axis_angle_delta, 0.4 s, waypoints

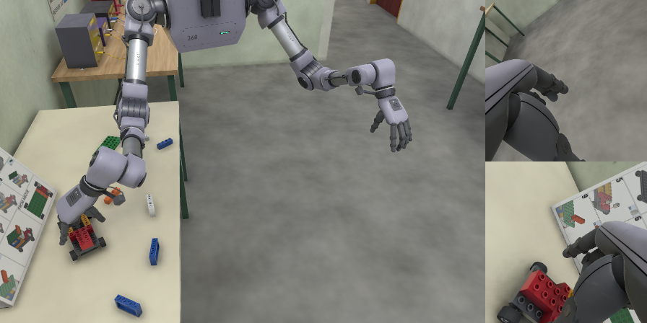R 555 -552 87, -23 -7 -97, 25 -97 1, 68, tips 15 -11 123, 25 101 126, 5 44 74, -11 41 66, -27 38 60. L 593 424 134, 0 0 -100, -100 0 0, 96, tips 15 12 123, 26 -105 124, 5 -106 125, -16 -106 122, -40 -102 103. Base. Camera 1337 -413 846, -72 31 -62, 40 92 0

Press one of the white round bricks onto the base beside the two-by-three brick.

right position: -5.0 4.6 0.0; rotation: 0.29 -0.60 0.75 5.7; gripper: 4.3; thumb: 0.0 2.0 0.1; index: -0.2 -1.4 0.0; middle: 0.0 0.0 0.0; ring: 0.0 0.0 -0.1; little: 0.0 0.0 -0.1
left position: -0.1 0.0 0.0
base: 0.0 0.0 0.0
